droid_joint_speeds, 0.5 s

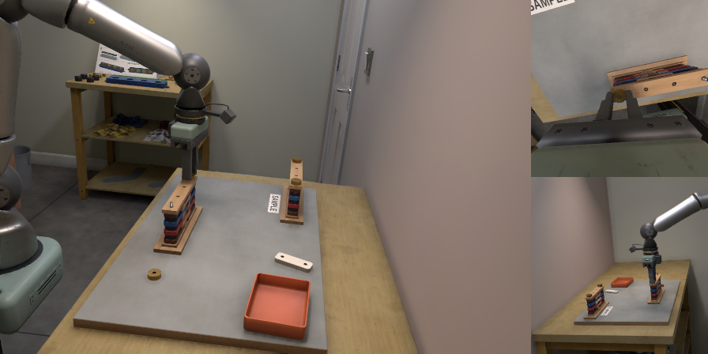R joints 46 5 -29 112 3 64 -157, 157 -389 124, 0 0 -100, -99 15 0, 22. Torso joints 404. Base. Camera -752 -579 501, 93 2 -38, 5 -99 8

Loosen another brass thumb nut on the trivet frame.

[0.01, 0.00, 0.01, 0.00, 0.00, 0.01, -0.28, 0.84, 0.000, 0.000, 0.000, 0.000]
